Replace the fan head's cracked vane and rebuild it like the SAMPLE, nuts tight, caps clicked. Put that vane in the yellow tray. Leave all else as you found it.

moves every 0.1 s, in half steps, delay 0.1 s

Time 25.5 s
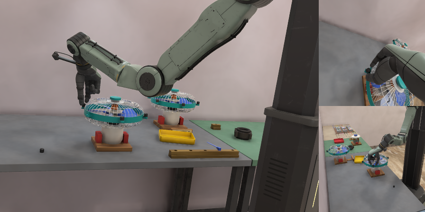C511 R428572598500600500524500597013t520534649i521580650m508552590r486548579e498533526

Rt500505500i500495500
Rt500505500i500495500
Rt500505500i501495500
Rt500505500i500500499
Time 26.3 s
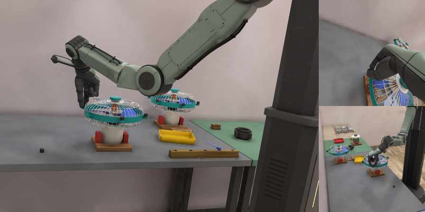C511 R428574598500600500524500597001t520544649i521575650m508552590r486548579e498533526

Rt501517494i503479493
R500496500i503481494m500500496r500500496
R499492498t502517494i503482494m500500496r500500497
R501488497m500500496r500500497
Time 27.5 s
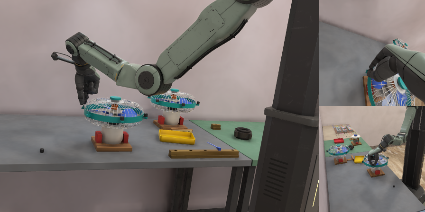C511 R427571599500600500524500597000t519545648i521572650m508552577r486550569e497533526

R496492497t502512496i502486495r500501499
R490486494t502510497i502488496
R473498482502500499500t502509497i502490497
R455516466t501508498i501491498
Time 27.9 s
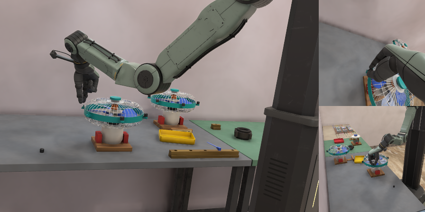C511 R426570598500600500525500597000t520544648i521572650m508554576r486551567e496532526

R446536448504500498500i501492498
R448554434t501507498
R460562426504498500500i501493498
R474566424
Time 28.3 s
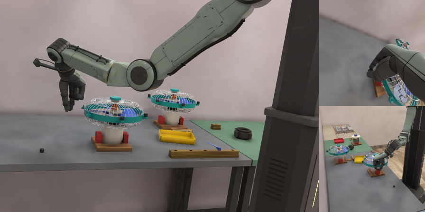C511 R415579585501600503524497597001t520543649i521572650m508554576r486551567e490529521

R490570423
R499572425500500500500t501507498m500500501r500500501
R509578431500500500500
R513576440
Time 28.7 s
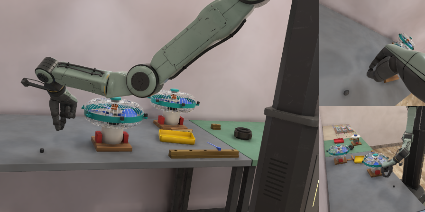C511 R413595569502600504524496597001t520543649i521572650m508554576r486552568e491532512

R514566460
R510552480
R505536491t501506498i501494498m500500501
R501522497
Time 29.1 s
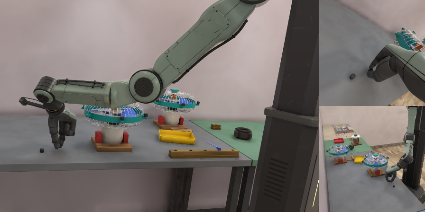C511 R416609561502600504524496597001t520543649i521572650m508554577r486552568e493535508

hold
R500502500
hold
hold
Rt500505499i500495499
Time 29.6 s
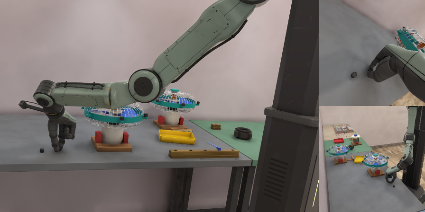C511 R415611561501600504524496597001t520543648i521572650m508554577r486552568e493535508

Rt500502500i500498500
Rt500499500i500501500
hold
R500498500t500499500
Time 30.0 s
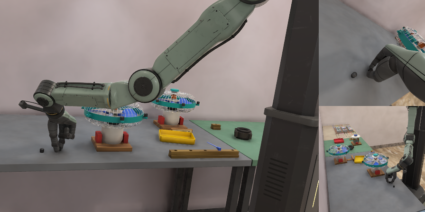C511 R415611561501600504524496597002t520542649i521573651m508554577r486552568e493535508

Rt500499500i500501500
Rt500497500i499503500
R500496500t500492500i499507500m500500502r500499503
R500478500t500491500i499507500r500498507
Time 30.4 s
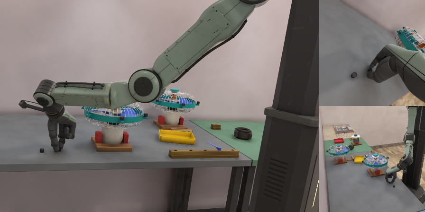C511 R415610561501600504524496597006t520540649i521575650m508554578r486551568e493535508

R503456501i500504500m500497506r500497508
R503430505i500501500m500499504r500498507
R504410509r500499505
R507402514m500500503
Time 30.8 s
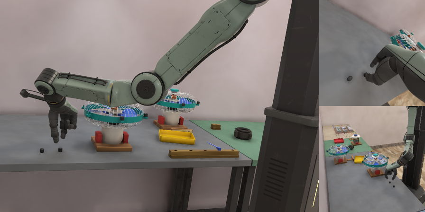C511 R416598561501600504524496597015t520532649i520581650m508552583r486548577e495537508

R512400521m500500503
R517402530
R523406538m499500503
R531412545
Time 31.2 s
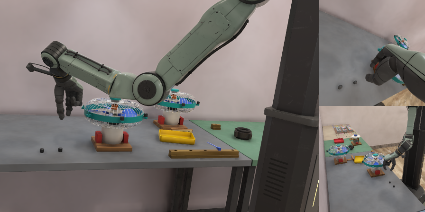C511 R418579566501600504524496597016t519532649i520581650m509552585r486548579e496537509

R540418552m500500503
R551428555
R559438558m500501502
R570450557
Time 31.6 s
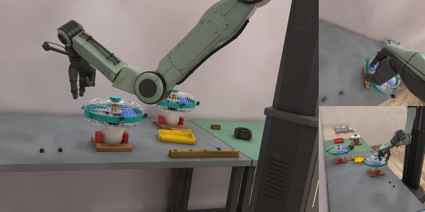C511 R429559578501600504524496597016t519532649i520581650m508552589r486548579e498537515

R580462555
R588476549497502499500
R594486539
R598496528
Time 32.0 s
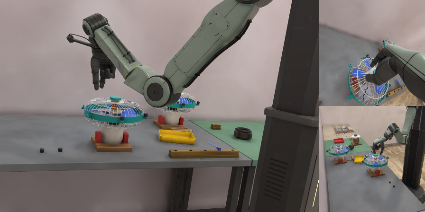C511 R447552590501600502524497597016t520532649i520581650m508553590r486548579e505540521

R602504518500500500500
R603512506
R603518497497500499500
R599526488
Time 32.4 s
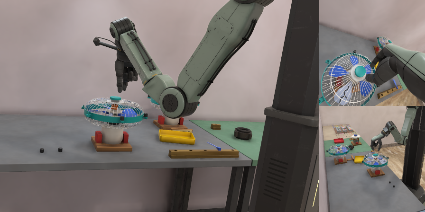C511 R470553592500600502524498597016t519532649i520581650m508553590r486548579e519547520

R594532479
R586538472
R574542469499502498500
R549540477
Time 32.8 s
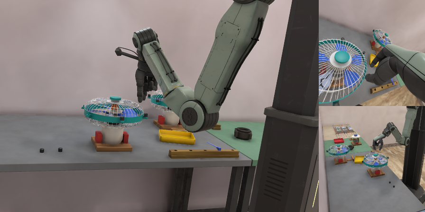C511 R490560587500600501524499597016t519532649i520581650m508553590r486548579e535555511

R524534486497500499500
R509520496
hold
hold
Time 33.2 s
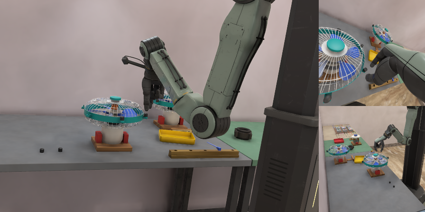C511 R495566585500600500524500597016t519532649i520581650m508553590r486548579e543557505

hold
R495516504
R492534511t500502500i500497500
R491538513501498502500t500505500i500494500
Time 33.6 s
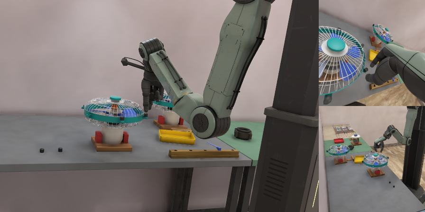C511 R494569585501600500524500597016t519532649i520581650m508553590r486548579e543557505

R492532511
R495518504t500504500i501494500
Rt500504500i501494500
Rt500504500i501494500
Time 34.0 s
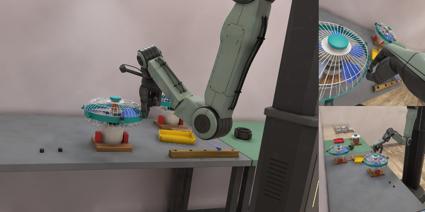C511 R493574587500600500523500597008t520536649i521575650m508553590r486548579e545557504

Rt500504500i500499500
Rt500504500
Rt500504500i500500499
Rt500505500
Rt500503499i501493498m500500499
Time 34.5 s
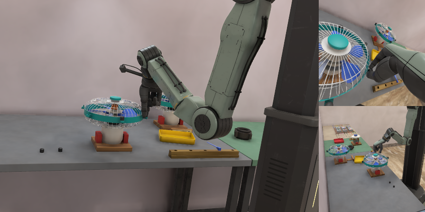C511 R493574587500600500523500597002t520542649i521573651m508553590r486548579e545557504

Rt501509497i502486496m500500497r500501497
Rt501515494i503480493m500499496r500500496
R500496500t501516494i503480493m500500496
R502490499m500500496r500500497
R502488499m500500496r500500497
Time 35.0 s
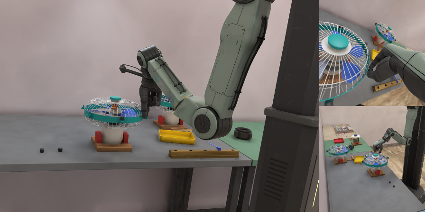C511 R493574588500600500523500597000t520543648i521571650m508552586r486548576e545557504

R501488497i503482494m500500496r500501497
Rt502511497i502489497m500500496r500501497
Rt502507498i501493498m500500496r500501497
Rt501502500i500498500m500500496r500501497
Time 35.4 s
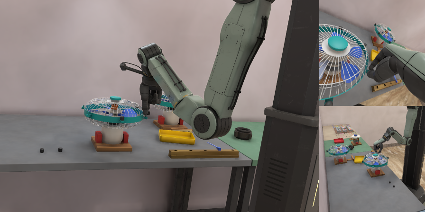C511 R493572587499600500523500597000t519544648i522567649m508553582r486549573e544557504

Rt501504499i501496499m500500497r500501497
Rt500497502i499503502m500500511r500498510
Rt500500502i500501502
Rt500494501i499508501
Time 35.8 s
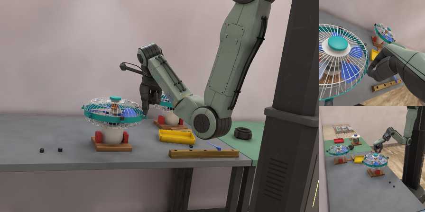C511 R493572587500600500523500597000t520547647i523564649m508552579r486550571e544557504

Rt500492500i499509500
R500498500500498500500t500488500i498512500
Rt500489500i498511500
hold
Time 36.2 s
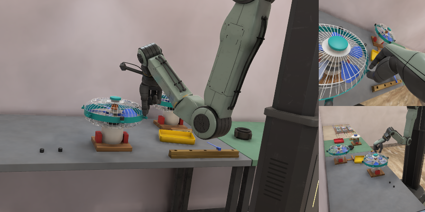C511 R493572587500600500523500597005t519539649i521573650m508553590r486548580e544557504

Rt500496500
hold
R500498500
R500494500
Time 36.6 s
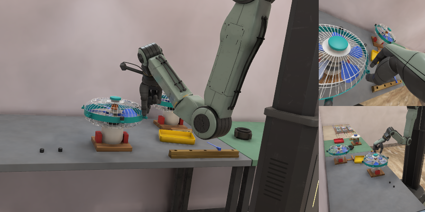C511 R493572587500600500522500597015t519532649i520580650m508553590r486548580e544557504

R502484499
R504474498
R510476493500502500500
R513482489
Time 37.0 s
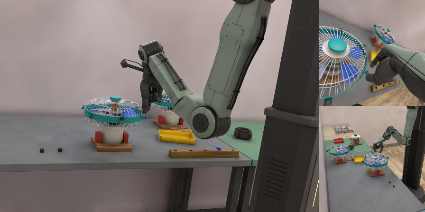C511 R493569587499600500522500597016t519532649i520580650m508553590r486548580e543557505

R507490492
hold
hold
hold
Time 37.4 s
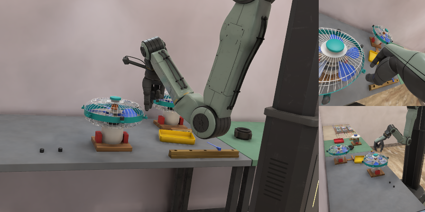C511 R495566585500600500523500597016t519532649i520580650m508553590r486548580e544557505

hold
R510488511500492500500
R522478523500484500500
R534472539500476500500
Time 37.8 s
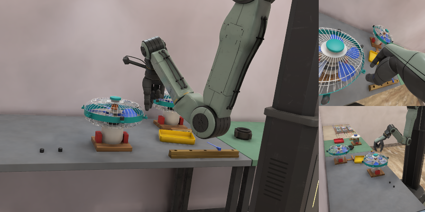C511 R496565586500600500521500598016t519532649i520580650m508553590r486548580e544557505

R545472552500468500500
R549474556502466499500
R550478554502464499500
R547480551500464500500
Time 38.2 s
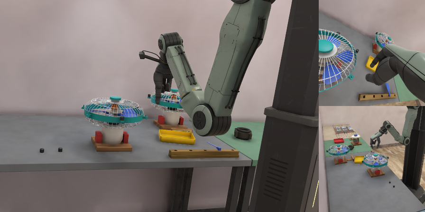C511 R505559597500600500499500600016t519532649i520580650m508553590r486548580e545556510

R546482549500464500500
R544484550502464499500
R544484550500466500500
R544484550501466502500
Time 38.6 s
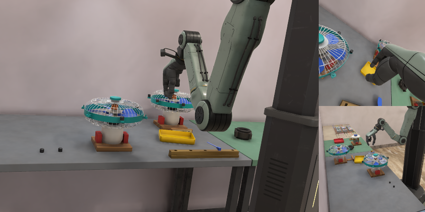C511 R515555608500600500470500596016t519532649i520580650m508553590r486548580e548555519

R544486550501464502500
R544486550500464500500
R544486550500464500500
R544486550502464499500
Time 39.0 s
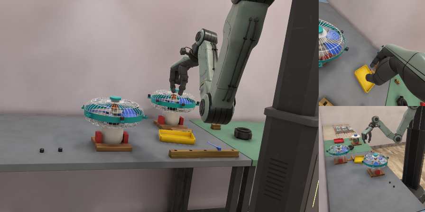C511 R525552619499600500445500584016t519532649i520580650m508553590r486548580e552551532

R547488551502466499500
R547488553500466500500
R549488556500464500500
R549490556500466500500
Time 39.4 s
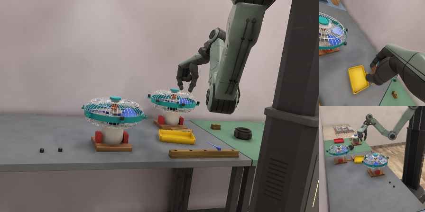C511 R535549631500600500425500566016t519532649i520580650m508553590r486548580e559544546

R548494554500470500500
R537502540500478500500
R523508525502486499500
R510506511502492499500
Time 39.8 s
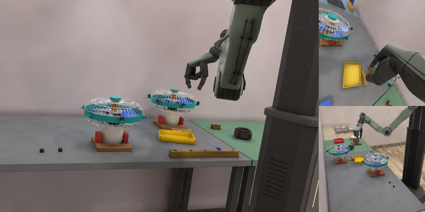C511 R544548641500600499412500548016t519532649i520580650m508553590r486548580e565534559

hold
hold
hold
hold
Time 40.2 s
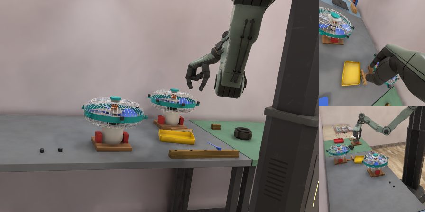C511 R546549643500600500410500543016t519532649i520580650m508553590r486548580e566533560

R486494494500502500500
R470490488500504500500
R446498479500508500500
R426508471500510500500
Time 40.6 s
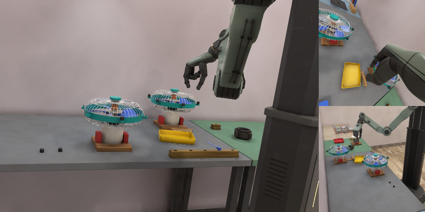C511 R543548642500600500411500545016t519532649i520580650m508553590r486548580e564533559

R416514467500510500500
R410518465500512500500
R410522465500514500500
R410524465500512500500
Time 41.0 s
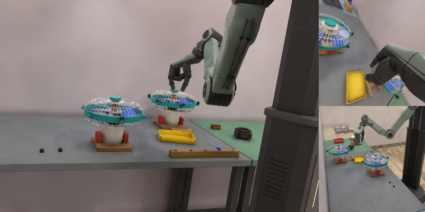C511 R525551636500600500415500552016t519532649i520580650m508553590r486548580e555540552

R410524465500512500500
R412526465500514500500
R412528465501514502500
R413530466501512502500
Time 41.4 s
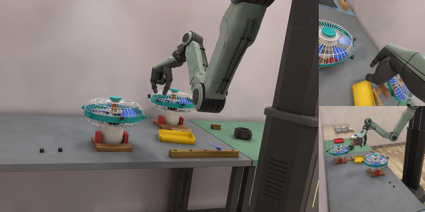C511 R506556628501600500421501561016t519532649i520580650m508553590r486548580e546545542

R418530468500510500500
R429532472500510500500
R450530480
R470524488501504502500
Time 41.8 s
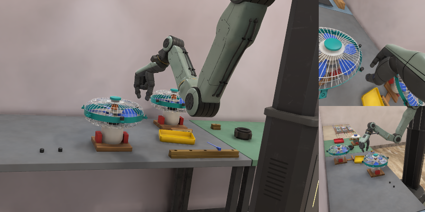C511 R488563621501600500426501568016t519532649i520580650m508553590r486548580e540548535

R487512495
hold
hold
R499518498
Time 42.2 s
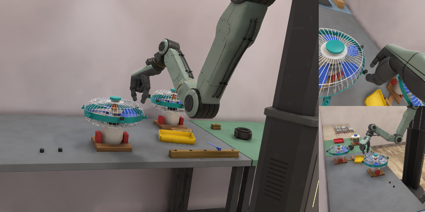C511 R483567619500600500428500569016t519532649i520580650m508553590r486548580e539549532

R496534497500502500500t500503500i500498500
R494538496t500506500i501495500
R494532496t500506500
R496520497t500505500i501495500
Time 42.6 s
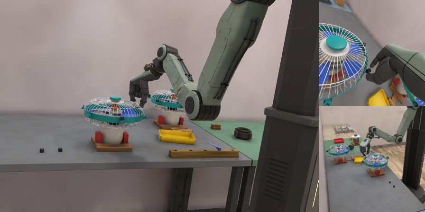C511 R483573619500600500428500570011t519535649i521577650m508553590r486548580e540550530

Rt500504500i500495500
Rt500504500i500495500
Rt500504500i500495500
Rt500504500i500500499
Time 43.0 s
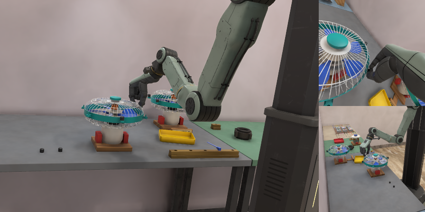C511 R482575619500600500428500570003t520540649i521573651m508553590r486548580e540551529

Rt500502500
Rt500507498i501491498m500499499r500501498
Rt501514495i503483495m500499496r500500496
Rt502519493i504477493
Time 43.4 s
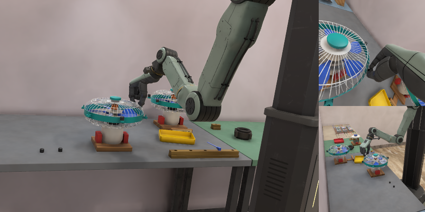C511 R482575619500600500428500570001t520543649i521572650m508552589r486548579e540551529

Rt502519493i504479492m500500496r500500496
R500496500m500500496r500500497
R499494498m500500496r500500497
R499492498t502520493m500500496r500501497
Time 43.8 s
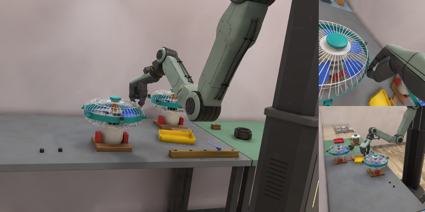C511 R482575619500600500428500570000t520543648i523570650m508552584r486548574e540551529

R500490500m500500496r500501497
R502492499
R502498499500502500500t505519493m500500496r500501497
hold
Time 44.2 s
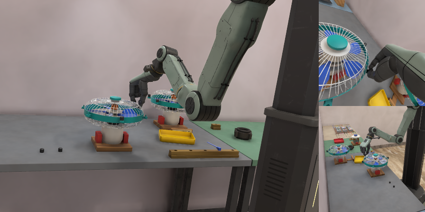C511 R482573619500600500428500570000t518543648i523570650m508552579r486549571e540550529

hold
R500484500t505517494i502482493m500502498r500501498
R504468503t505514496i501485495
R514470506t505512497i501488496r500502498
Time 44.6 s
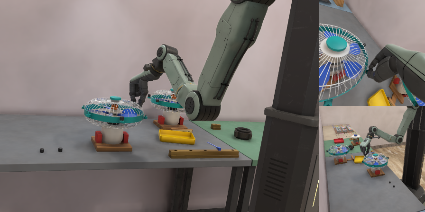C511 R482571619500600500429500570000t519543648i523570650m508553576r486551568e540550529

R525488510t504510497i501490497
R534518515t502509497i501491497
R539548517t501508497
R537574513t501508498i501492498
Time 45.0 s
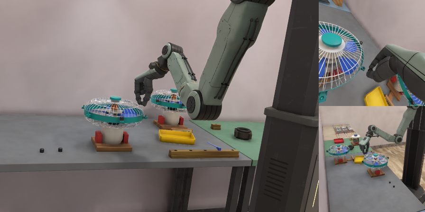C511 R487570621500600500429500570001t521542649i522570650m508554575r486552567e541550531

R535588512t501507498
R529592510503498501500i501493498
R524594508504498503500m500500501r500499501
R519592507504500505500
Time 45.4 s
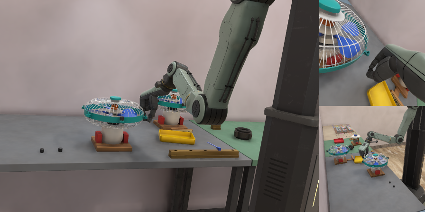C511 R495588624499600500428500570001t521542648i521571651m508554575r486552567e546552527

R513586505i501493498
R510568502503498501500r500500501
R504548500504498500500t501506498m500499501
R500530500503500501500
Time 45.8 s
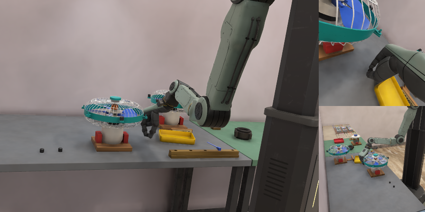C511 R498608625497600502427497569001t521542648i521571650m508554576r486551568e548553524

R499520498
hold
hold
hold
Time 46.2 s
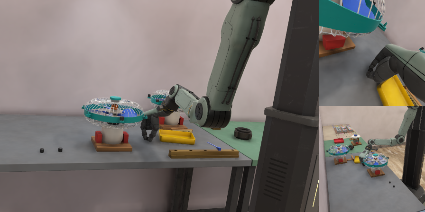C511 R498611625497600503428496569001t521542648i521571650m508553577r486551568e548553523

Rt500503499i500497499
Rt500501500i500501500
Rt500499500
hold
Rt500498500i500500499
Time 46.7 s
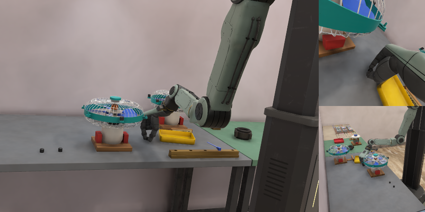C511 R498611625497600503428496569002t521542648i521572651m508553577r486551568e548553523

Rt500498500i500501500
Rt500493501i499505500
R500498500t499488501i498510500m500498504r500498505
R500482500500496500500t499485501i499511499m500499509r500497508
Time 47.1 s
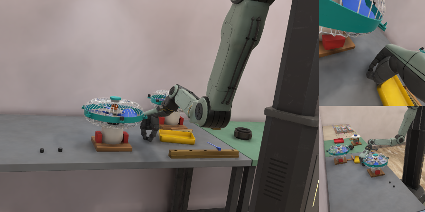C511 R498611625497600503428496569004t521541648i521574650m508553577r486551568e548553523

R498460501500490500500t498487500i499505499r500497508
R488436508500480500500t499498500i500500499m500500504r500499506
R479420517499472498500t500504500i500498500m500500503
R468418522499466498500r500500502
